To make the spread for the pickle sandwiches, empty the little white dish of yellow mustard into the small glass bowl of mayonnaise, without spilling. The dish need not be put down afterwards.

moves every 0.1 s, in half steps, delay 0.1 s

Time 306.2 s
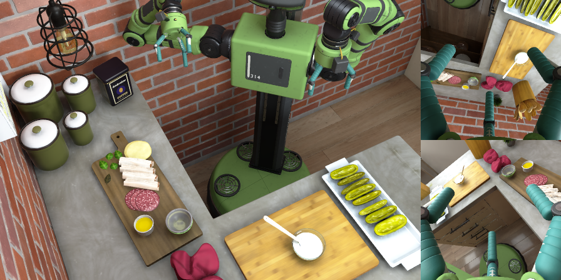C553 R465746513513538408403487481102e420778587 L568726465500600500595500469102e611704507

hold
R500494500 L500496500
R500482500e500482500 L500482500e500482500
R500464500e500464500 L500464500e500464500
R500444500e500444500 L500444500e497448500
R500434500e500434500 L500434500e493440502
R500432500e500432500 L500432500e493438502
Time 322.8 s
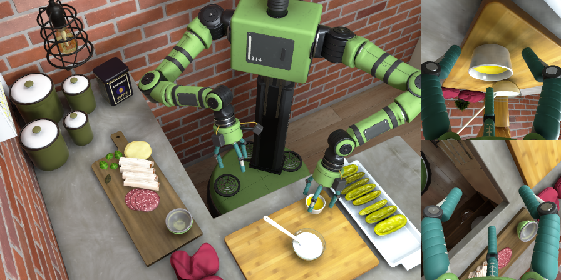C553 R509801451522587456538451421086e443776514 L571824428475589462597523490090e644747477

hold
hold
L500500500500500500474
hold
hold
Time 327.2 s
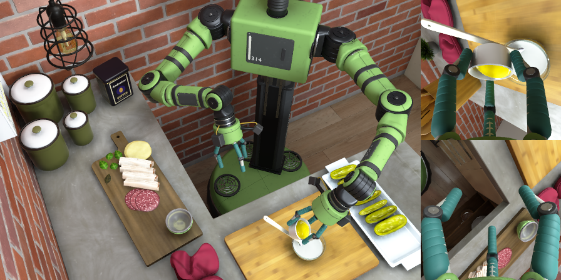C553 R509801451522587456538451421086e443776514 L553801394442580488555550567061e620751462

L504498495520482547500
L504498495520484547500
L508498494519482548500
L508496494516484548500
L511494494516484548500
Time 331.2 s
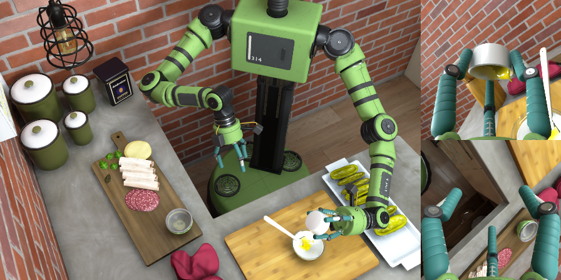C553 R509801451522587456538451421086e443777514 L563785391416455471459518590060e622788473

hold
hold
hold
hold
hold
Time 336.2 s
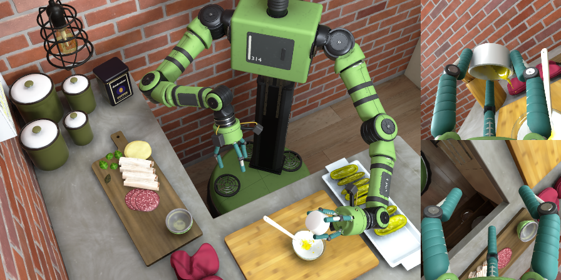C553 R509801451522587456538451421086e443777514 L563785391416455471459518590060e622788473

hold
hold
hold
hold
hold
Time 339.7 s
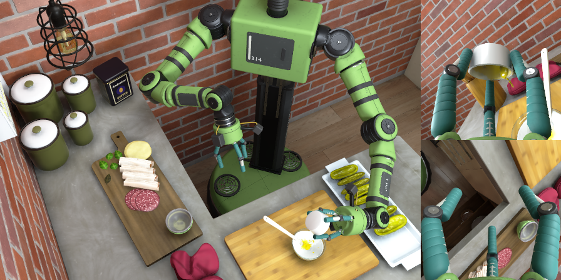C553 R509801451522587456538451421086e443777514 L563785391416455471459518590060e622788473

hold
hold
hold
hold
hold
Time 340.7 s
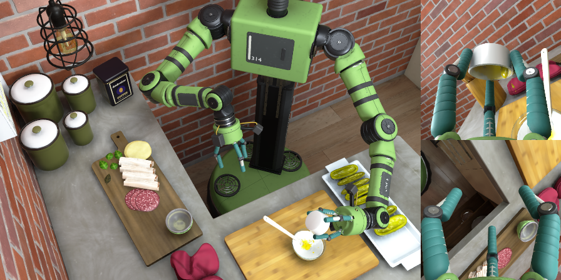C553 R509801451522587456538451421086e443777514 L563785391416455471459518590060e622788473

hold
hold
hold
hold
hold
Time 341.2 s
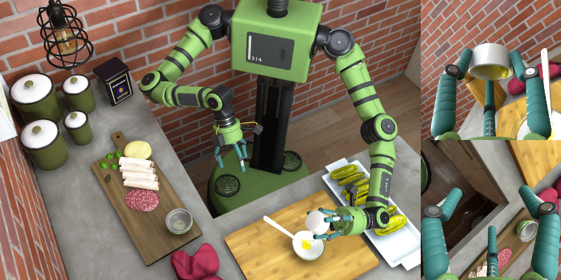C553 R509801451522587456538451421086e443777514 L563785391416455471459518590060e622788473

hold
hold
hold
hold
hold
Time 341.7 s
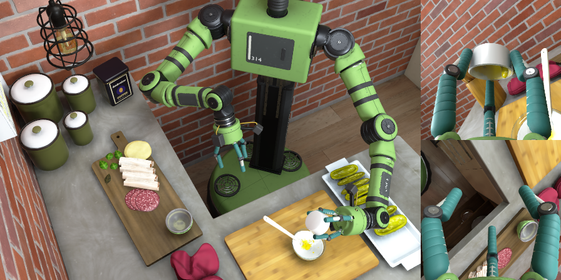C553 R509801451522587456538451421086e443777514 L563785391416455471459518590060e622788473

hold
hold
hold
hold
hold
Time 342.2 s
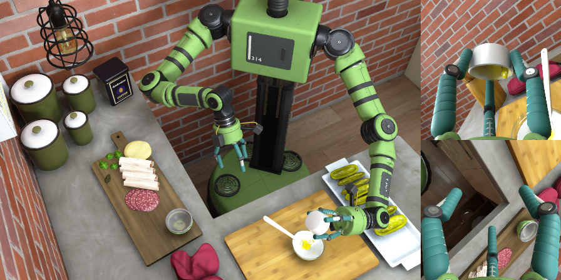C553 R509801451522587456538451421086e443777514 L563785391416455471459518590060e622788473

hold
hold
hold
hold
hold
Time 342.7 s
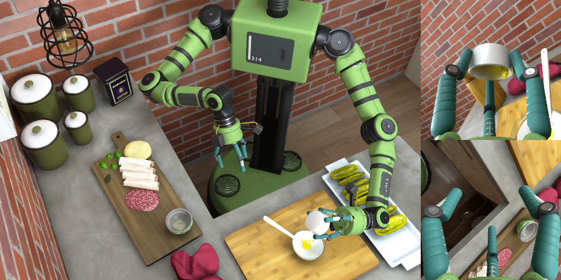C553 R509801451522587456538451421086e443777514 L563785391416455471459518590060e622788473

hold
hold
hold
hold
hold
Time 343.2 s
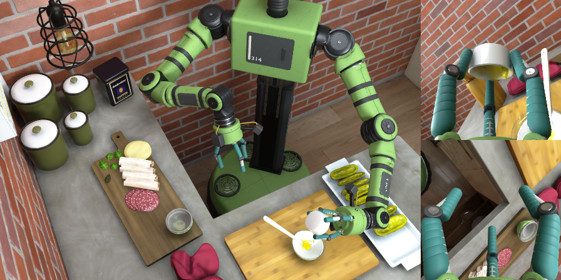C553 R509801451522587456538451421086e443777514 L563785391416455471459518590060e622788473

hold
hold
hold
hold
hold
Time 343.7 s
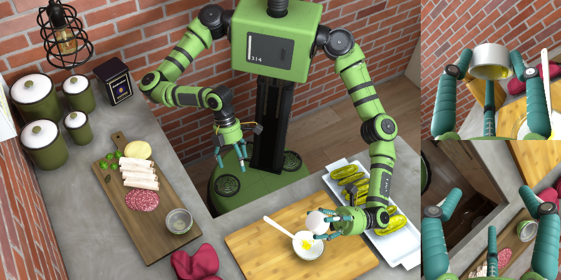C553 R509801451522587456538451421086e443777514 L563785391416455471459518590060e622788473

hold
hold
hold
hold
hold
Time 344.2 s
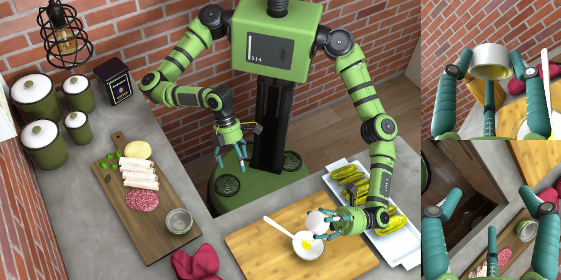C553 R509801451522587456538451421086e443777514 L563785391416455471459518590060e622788473

hold
L500500500500500497500
L499498502498500493500
L497498500496500486500
L494498500496500478500
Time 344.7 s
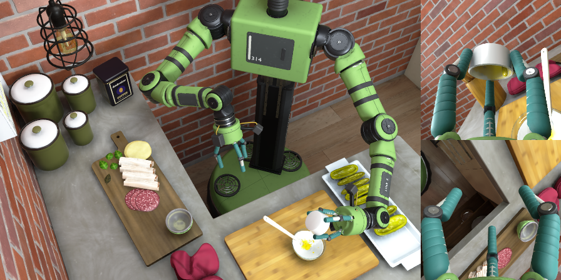C553 R509801451522587456538451421086e443777514 L562785391415455471459518590060e622788473

L492496501496500468500
L490496502496498459500
L487496502495498454500
L487498502493498449500
L487498502493498449500
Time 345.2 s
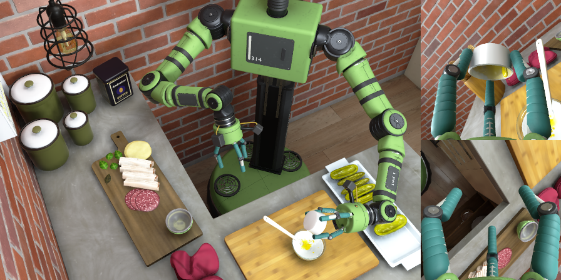C553 R509801451522587456538451421086e443777514 L561784391408473471464529589060e629783473

L487500502495498448500
L487500502495498448500
L487500502495498448500
L487500502495498448500
L487502502496498446500
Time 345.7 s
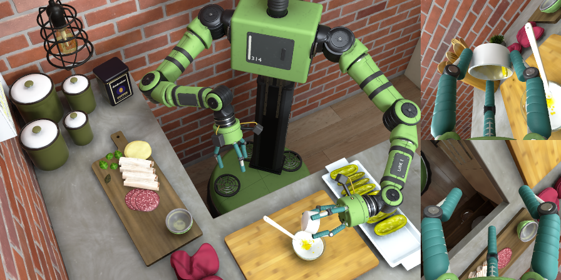C553 R509801451522587456538451421086e443777514 L558784391404504471475542587060e636772473

L489502501496498446500
L489502501496498446500
L489502501495498448500
L489502501495498448500e490428487
L489502501495498448500
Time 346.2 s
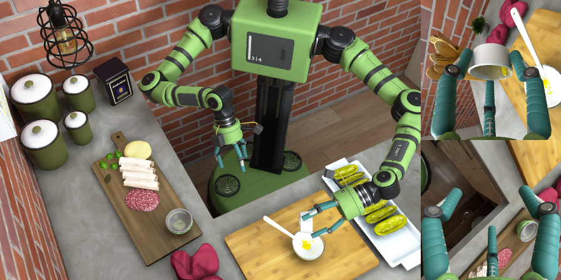C553 R509801451522587456538451421086e443777514 L556785392412536469491551586060e637760472

L490502499495498448500
L490504499496498446500
L490504499496498446500
L490504499496498446500
L493504499496498446500
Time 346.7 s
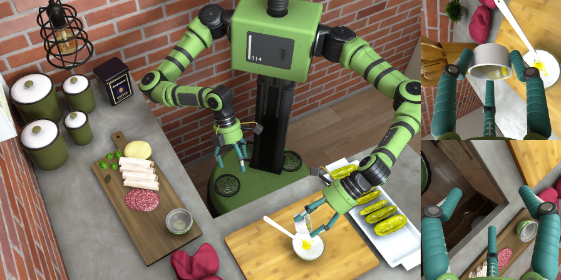C553 R509801452522587456538451421086e443776514 L553786392429562467508554584060e633747469

L493502499496498446500
L494502500496498446500
L496502499496498446500e434442485
L496502499496498446500
L497502500498498448500
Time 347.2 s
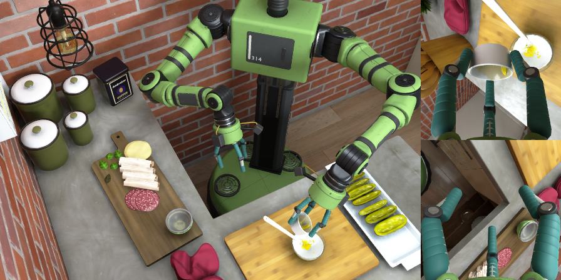C553 R509801451522587456538451421086e443776514 L552786392455582465526550583060e623736465

L497500500498498448500
L498500499498498448500
L498500499496498446500
L501500498495498448500
L501500498496498449500
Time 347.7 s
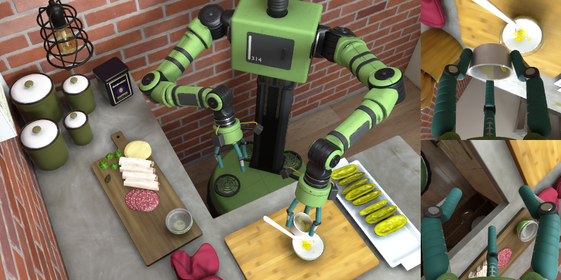C553 R509801451522587456538451421086e443777514 L551787392486592463540539583060e608728463

L502498501497498455500
L502496501498500459500
L502498501497500466500
L503498500498500472500
L501498498499500480500
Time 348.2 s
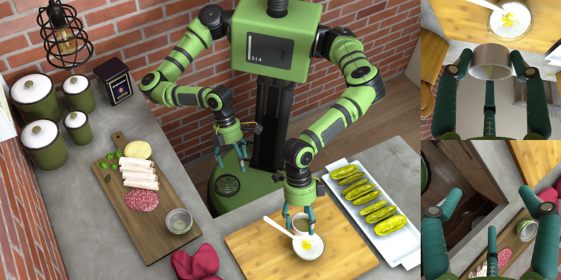C553 R509801451522587456538451421086e443777514 L552787391514591461550527582060e594726462

L503498500499500486500
hold
hold
hold
hold
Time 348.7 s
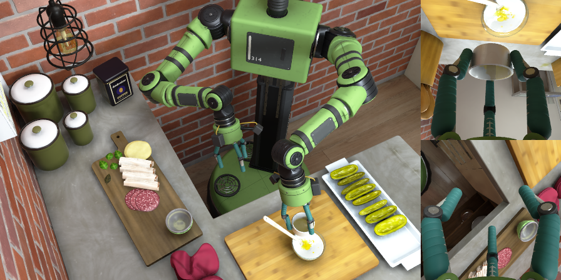C553 R509801451522587456538451421086e443777514 L552786391523589460552523582060e589726462

hold
L497500500
hold
hold
L500500500
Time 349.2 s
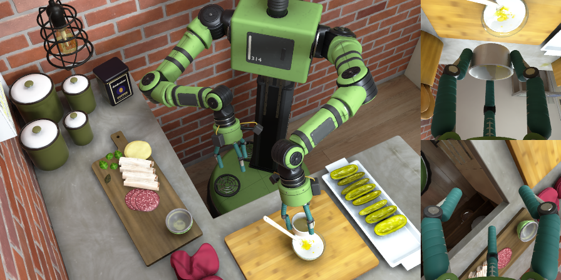C553 R509801451522587456538451421086e443777514 L552786391523589460552523582060e589726462

hold
hold
hold
hold
hold
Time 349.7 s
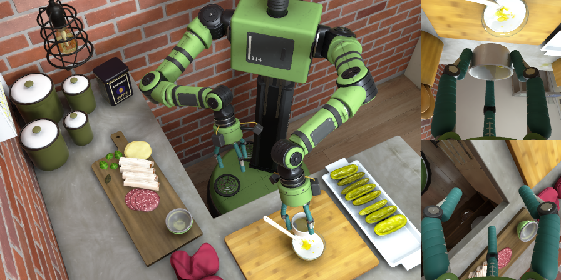C553 R509801451522587456538451421086e443777514 L552786391523589460552523582060e589726462

hold
hold
hold
hold
hold
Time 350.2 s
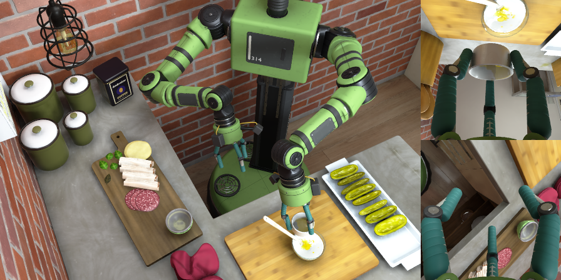C553 R509801451522587456538451421086e443777514 L552786391523589460552523582060e589726462

hold
hold
hold
hold
hold
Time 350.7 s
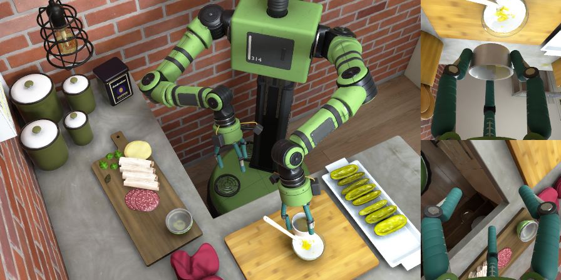C553 R509801451522587456538451421086e443777514 L552786391523589460552523582060e589726462

hold
hold
hold
hold
hold
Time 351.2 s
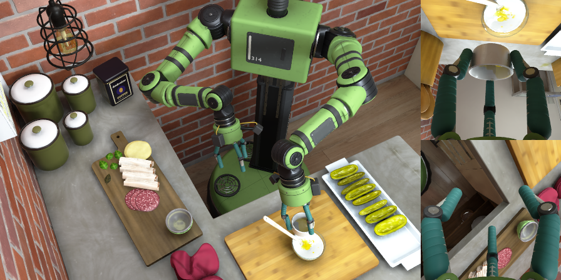C553 R509801451522587456538451421086e443777514 L552786391523589460552523582060e589726462

hold
hold
hold
hold
hold
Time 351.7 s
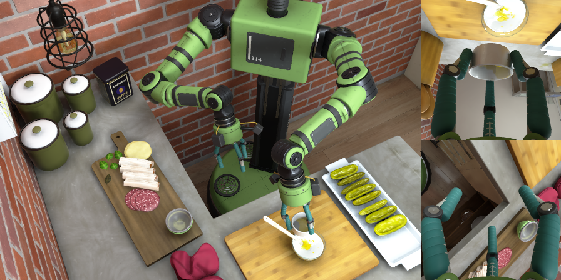C553 R509801451522587456538451421086e443777514 L552786391523589460552523582060e589726462

done
